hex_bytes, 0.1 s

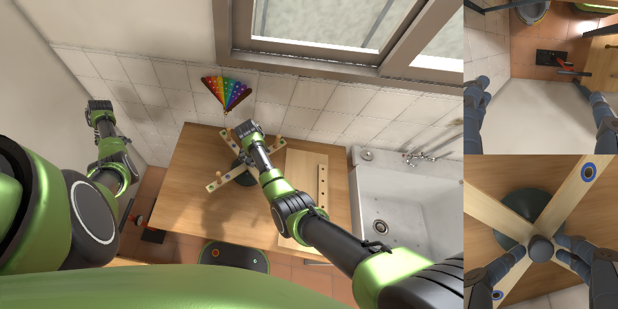R 82 882 433, -20 98 4, -95 -20 22, 38, tips 0 -28 145, 12 27 147, -12 27 147. L -504 844 446, 0 100 0, -19 0 -98, 126, tips 0 75 145, 12 -74 147, -12 -74 147. Camera 1002, 0 88 47, 100 0 0

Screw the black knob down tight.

7F680080180188253EB2C800800800800800800800800800800800800800800800000800800800800800800800800800
